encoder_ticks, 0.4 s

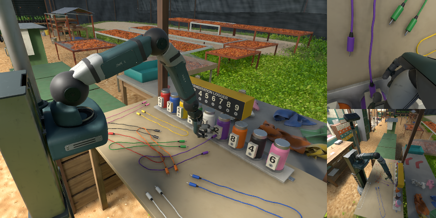R joints 1 62 91 -3 -134, 691 -41 925, 75 -44 -50, -18 58 -79, 20, tips 17 22 106, 17 73 108, 6 42 72. Torso joints 820. Base. Camera 5 -672 1540, 46 76 -46, 85 -52 0
2055,2759,3089,2014,527,20,17,22,106,17,73,108,6,42,72,820,0,0,2048

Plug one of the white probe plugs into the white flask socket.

2061,2723,3120,2076,708,21,17,22,106,17,73,108,6,43,74,820,0,0,2048
